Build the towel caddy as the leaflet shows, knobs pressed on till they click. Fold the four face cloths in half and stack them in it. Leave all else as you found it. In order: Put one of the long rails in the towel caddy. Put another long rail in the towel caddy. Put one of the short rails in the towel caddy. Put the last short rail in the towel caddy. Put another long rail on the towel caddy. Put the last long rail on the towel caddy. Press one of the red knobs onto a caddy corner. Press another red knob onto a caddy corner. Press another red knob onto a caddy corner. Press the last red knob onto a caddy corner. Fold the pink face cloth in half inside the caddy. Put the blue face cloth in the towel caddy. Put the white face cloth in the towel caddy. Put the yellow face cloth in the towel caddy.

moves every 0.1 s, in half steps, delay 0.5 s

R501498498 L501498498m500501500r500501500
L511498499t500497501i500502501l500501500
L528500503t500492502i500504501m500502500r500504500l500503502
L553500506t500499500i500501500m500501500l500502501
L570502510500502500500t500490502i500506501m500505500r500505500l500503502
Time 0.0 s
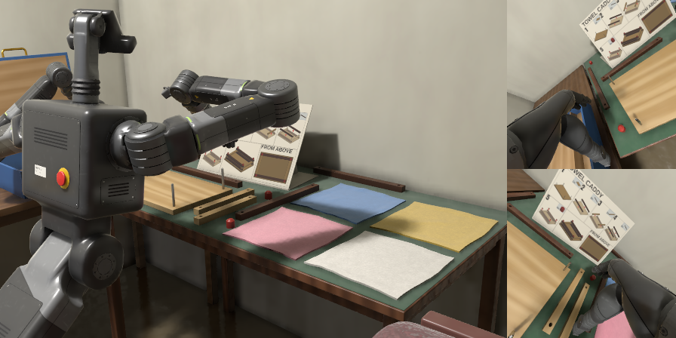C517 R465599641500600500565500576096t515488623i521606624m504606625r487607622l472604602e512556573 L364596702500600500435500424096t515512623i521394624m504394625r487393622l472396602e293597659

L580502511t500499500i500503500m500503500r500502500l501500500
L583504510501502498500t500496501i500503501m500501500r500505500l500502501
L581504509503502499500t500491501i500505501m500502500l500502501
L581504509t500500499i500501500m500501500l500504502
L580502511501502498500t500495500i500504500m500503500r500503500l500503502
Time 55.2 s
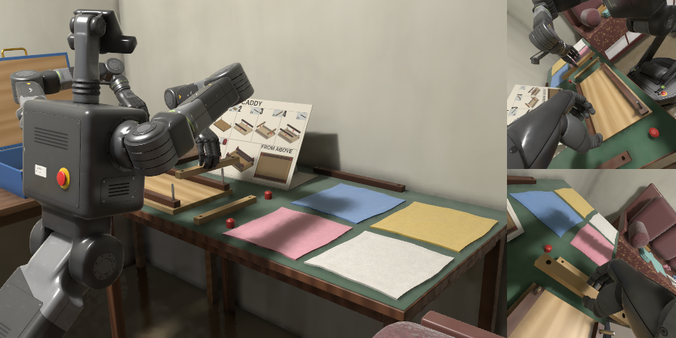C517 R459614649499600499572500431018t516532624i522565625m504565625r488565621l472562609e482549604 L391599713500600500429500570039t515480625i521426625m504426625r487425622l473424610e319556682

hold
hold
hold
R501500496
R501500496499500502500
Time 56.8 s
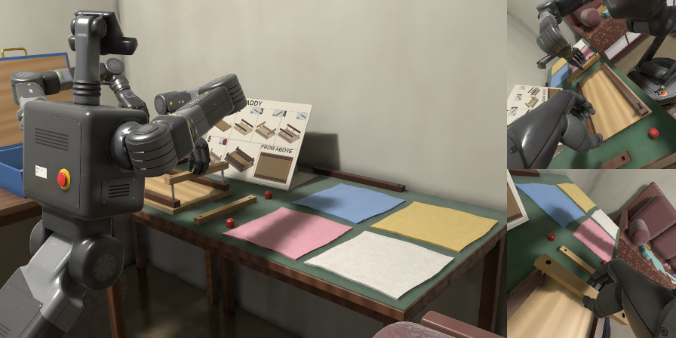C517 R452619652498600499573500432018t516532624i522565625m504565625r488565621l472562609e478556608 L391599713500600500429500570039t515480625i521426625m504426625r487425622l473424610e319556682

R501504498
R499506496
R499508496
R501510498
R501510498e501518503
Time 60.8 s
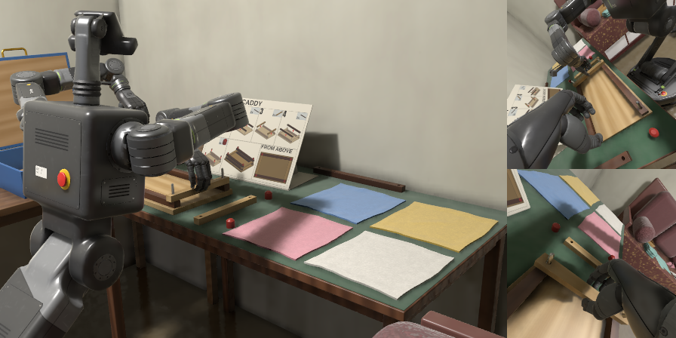C517 R452632652498600499573500432031t515525624i522571625m504571625r487571622l472569609e479567609 L391599713500600500429500570039t515480625i521426625m504426625r487425622l473424610e319556682

R501458498e494464498
R501456498e492462499
R499458497e492464498
R501462498e490466499
R501476498
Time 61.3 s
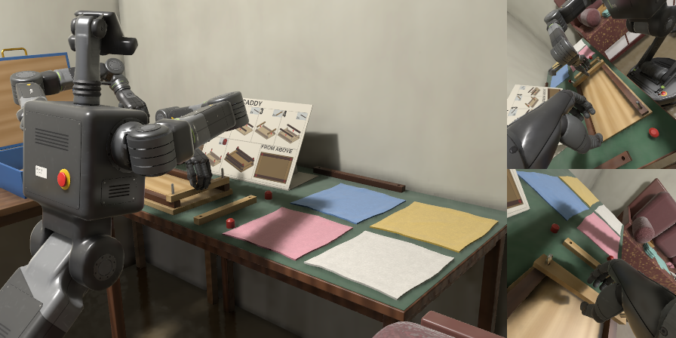C517 R452629651498600499573500432037t515521624i522573625m504573625r487573622l472576609e480567609 L391599713500600500429500570039t515480625i521426625m504426625r487425622l473424610e319556682

hold
hold
hold
R499496496
R499492496 L501498498
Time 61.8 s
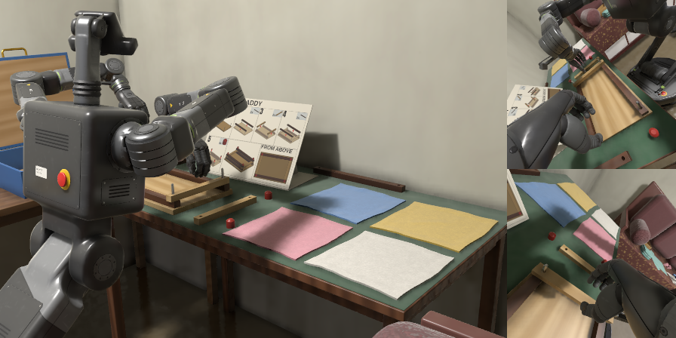C517 R452619652498600499573500432037t515521624i522573625m504573625r487573622l472576609e478557608 L391599713500600500429500570039t515480625i521426625m504426625r487425622l473424610e319556682

R501488496e494490498 Le502492501
R501482498e492486498 L501500496
R499476497e490478497 Le503480499
R499476496e490478497 Le503476499
R501466498e487470494 Le503470497
R501462496e487466494 Le503468499
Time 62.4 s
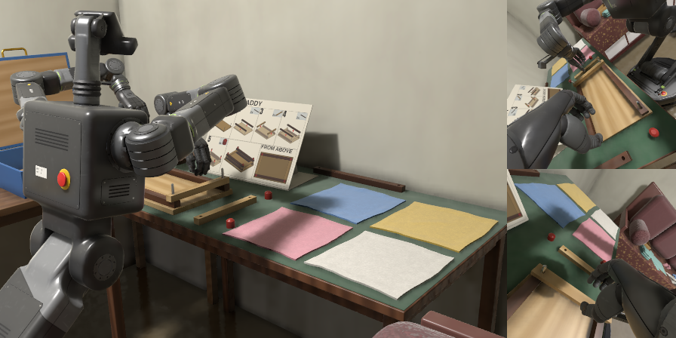C517 R452619651498600499573500432037t515521624i522573625m504573625r487573622l472576609e478556608 L391599713500600500429500570039t515480625i521426625m504426625r487425622l473424610e319556682

R499462496e485466493 Le505468497
R501460498503500499500e485462493 L499500497e507466498
R501456498e485458493 Le507464498
R499456497e485460495 Le507464498
R499454497e485460495 Le509466499
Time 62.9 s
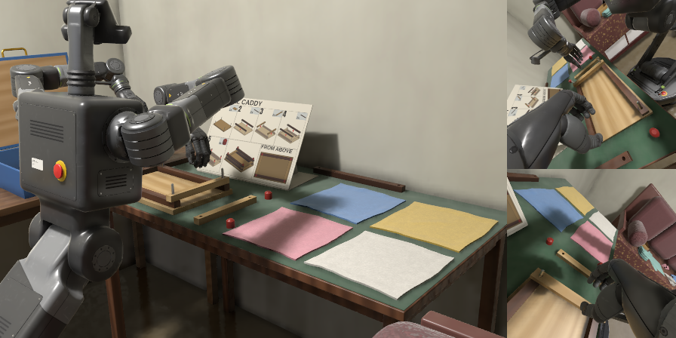C517 R452612651498600499573500432037t515521624i522573625m504573625r487573622l472576609e477550607 L391599713500600501429500570039t515480625i521426625m504426625r487425622l473424610e319551681

R501452498500500500500e487462496 Le506470500
R501452496e487460496 Le508468501
R501454496e487458496 Le515456500
R501460498e486458498 Le519446500
R501462498e488462498 Le521446500
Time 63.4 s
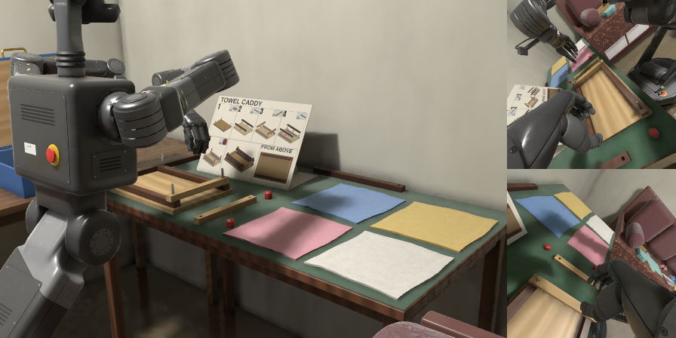C517 R452601651499600499573501432037t515521624i522573625m504573625r487573622l472576609e474540604 L391600713500600500429500570039t515480625i521426625m504426625r487425622l473424610e320542681

R501464496e490466499 L501496498e521450500
R501466496e492470499 Le520458502
R501472498500500500500e492474499 Le519462500
R499476497e491480501 L499496496e516470501
R499480496e494486500 Le512480502
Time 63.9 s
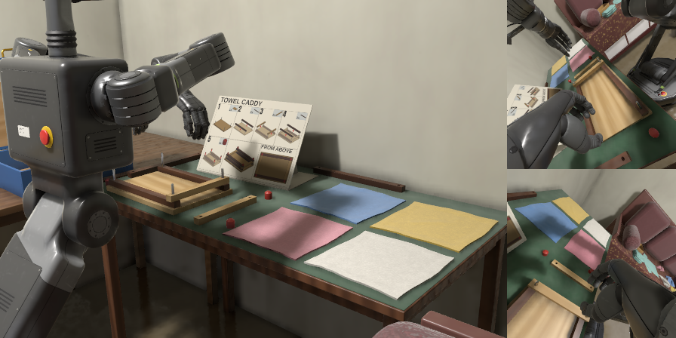C517 R452590651499600499573500432037t515521624i522573625m504573625r487573622l472576609e471529603 L391600713500600500429500570039t515480625i521426625m504426625r487425622l473424610e323531681

R501484496e495490503
Re495494503
hold
hold
L501494498
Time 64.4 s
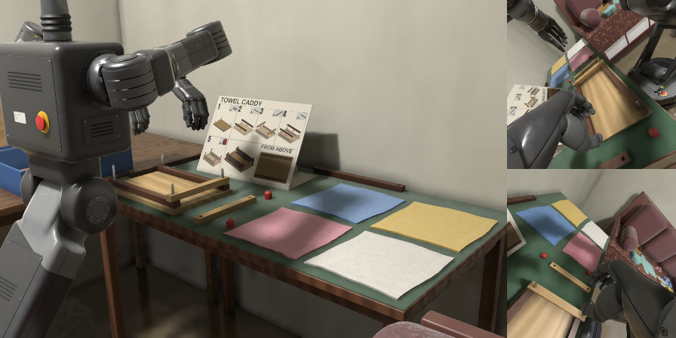C517 R452583652499600499573500432037t515521624i522573625m504573625r487573622l472576609e470521602 L391600713500600500429500570039t515480625i521426625m504426625r487425622l473424610e329520681

hold
hold
R515492492500492500500
R534488486500484500500
R554484477500476500500e548490469
R566480473500470500500e553476460
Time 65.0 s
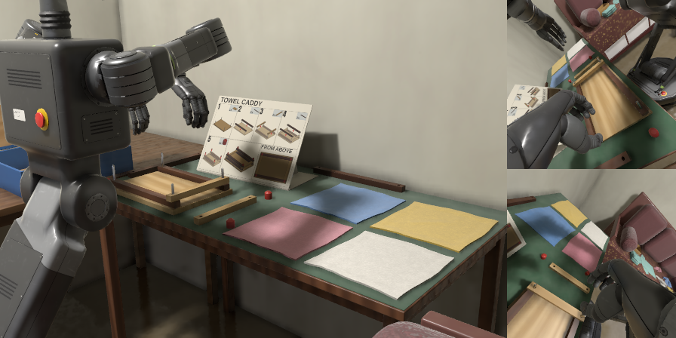C517 R452582651499600499573500432037t515521624i522573625m504573625r487573622l472576609e470519602 L391599713500600500429500570039t515480625i521426625m504426625r487425622l473424610e329519681

R570478472500466500500e544448453
R570478472500466500500e537438451
R568478471500468500500e537450449
R570478472502468501500
R572478473502466501500
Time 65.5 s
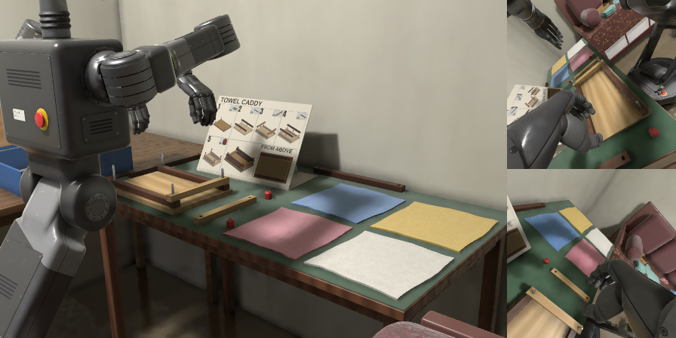C517 R460580649499600499581500442037t515521624i522573625m504573625r487573622l472576609e475518598 L391599713500600500429500570039t515480625i521426625m504426625r487425622l473424610e329518681

R572478471500466500500
R572478471500466500500
R571478470500466500500t500499500r500501500
R570478472501468498500
R570480472501468498500
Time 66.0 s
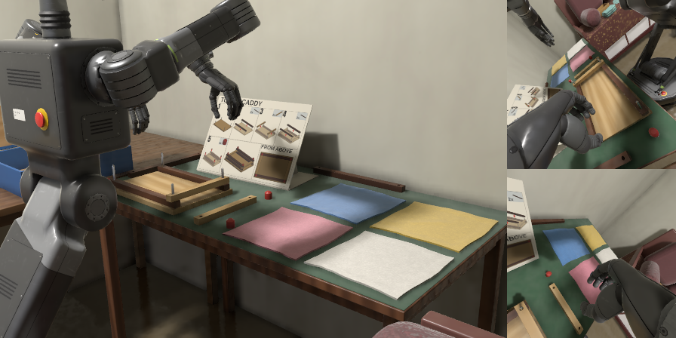C517 R478575642499600499595501468037t515521624i522573625m504573625r487574622l472576609e487506585 L391599713500600500429500570039t515480625i521426625m504426625r487425622l473424610e329519681

R572480473502466501500
R572478473502466501500
R572478471503466499500
R570478472501466498500m500501500l500501500
R570478472500468500500e518506430
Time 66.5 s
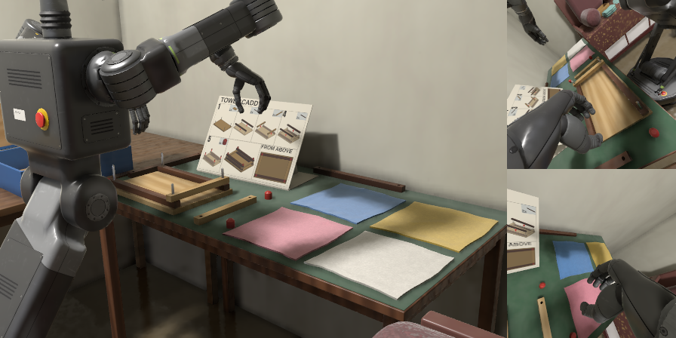C517 R497570636499600498600501498038t515520624i522573625m504573625r487574622l472576609e499502567 L391599713500600500429500570039t515480625i521426625m504426625r487425622l473424610e329519681

R570478472500468500500e516510432
R570480472502466501500e513514433
R572480471503466499500
R572478471503466499500
R570478472500468500500
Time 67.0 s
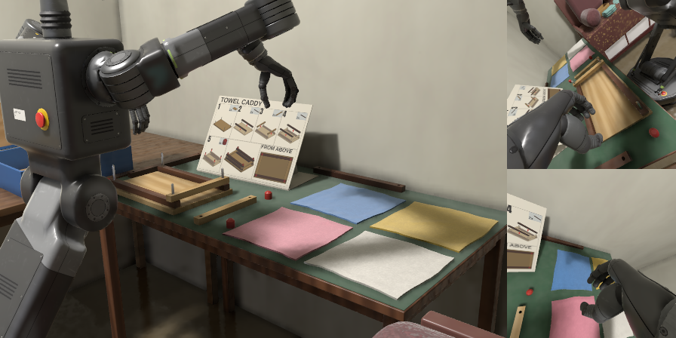C517 R515565630500600499596501528038t515520624i522573625m504574625r487574622l472576609e507503547 L391599713500600500429500570039t515480625i521426625m504426625r487425622l473424610e329519681

R570480472500468500500
R567480473503468499500i499501500
R553484479503474499500
R534488486500482500500
R515492492
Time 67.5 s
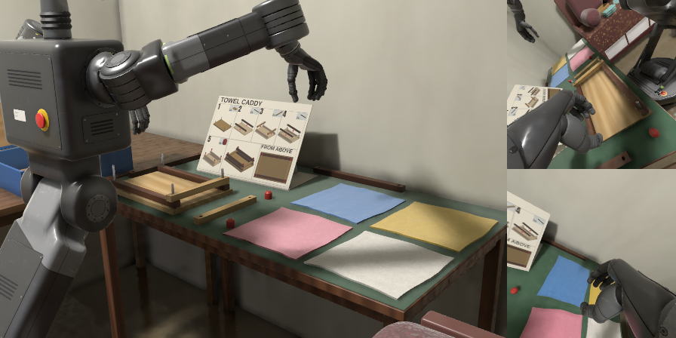C517 R533560623500600499583500555039t515520624i522573625m504574625r487574622l472576609e510507531 L391599713500600500429500570039t515480625i521426625m504426625r487425622l473424610e329519681

hold
R499498497501500498500
hold
hold
hold
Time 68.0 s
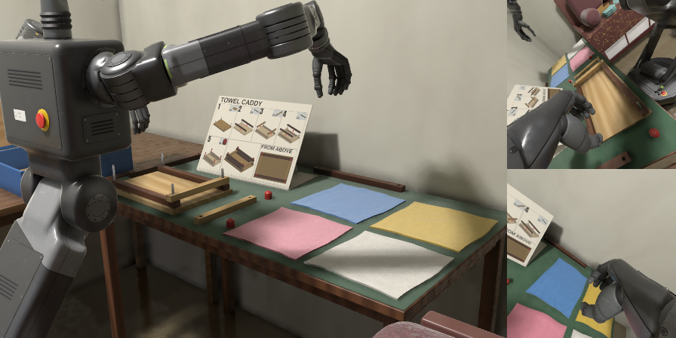C517 R547556618500600499569501572039t515520624i521574625m504574625r487574622l472576609e511511524 L391599713500600501429500570039t515480625i521426625m504426625r487425622l473424610e329519681

L496496499
L491492503502498501500
L483490507502494501500
L476486509501492503500e487488494
L469484513503490503500e482486492
L465480516506490502500e478484491
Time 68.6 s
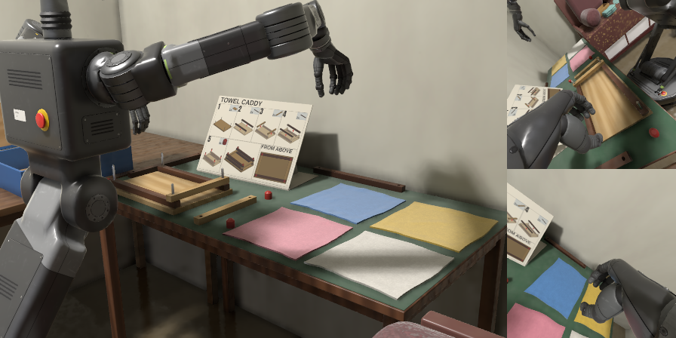C517 R547556618500600500569500572039t515520624i521574625m504574625r487574622l472576609e511512523 L391599713500600501429500570039t515480625i521426625m504426625r487425622l473424610e329519681

L459480516504488501500e473484487
L452478518503484503500
L448476517503482503500
L443476515503480503500
L439478512501480503500e457490478
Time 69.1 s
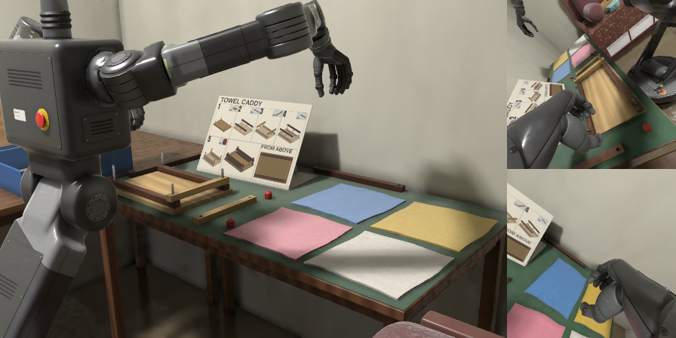C517 R547556618500600500569500572039t515520624i521574625m504574625r487574622l472576609e511511523 L385596716499600503425497566039t515480625i521426625m504426625r487425622l473424610e326517680

L437482511502478501500e457492478
L439484508500476500500e454498475
L436490503498476499500e448508473
L440496497497476497500e448512471
L446500493495476496500e450518471
